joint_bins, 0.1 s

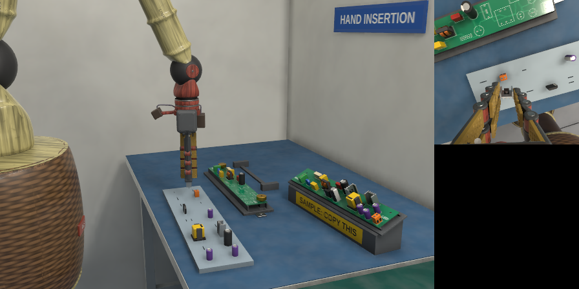R joints -23 13 39 104 0 25 26, 453 183 81, -1 -1 -100, -5 -100 1, 23. Torso joints 266. Base. Camera 450 -993 466, 7 97 -25, 100 -7 -2

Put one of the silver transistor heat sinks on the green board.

130 134 124 119 130 136 160 29 128 128 128 128
